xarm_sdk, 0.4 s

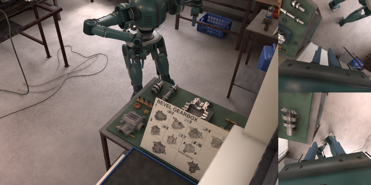R 367 -280 1004, 0 -1 -100, -58 -81 1, 50. L 448 82 1259, 0 -1 -100, -70 71 -1, 22. Base. Camera 1654 -974 2157, -64 34 -69, 49 87 -1
right.set_servo_cartesian([367.2, -280.5, 1003.9, 179.5, -0.1, -35.6])
right.set_gripper_position(384)
left.set_servo_cartesian([448.4, 81.6, 1259.5, -179.6, -0.2, -135.6])
left.set_gripper_position(169)
base.move(0.0, 0.0, 0.0)

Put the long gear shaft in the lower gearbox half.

right.set_servo_cartesian([367.2, -280.8, 1003.8, 179.5, -0.1, -35.6])
left.set_servo_cartesian([448.3, 81.1, 1259.6, -179.5, -0.2, -135.6])
base.move(4.0, 25.7, -1.0)
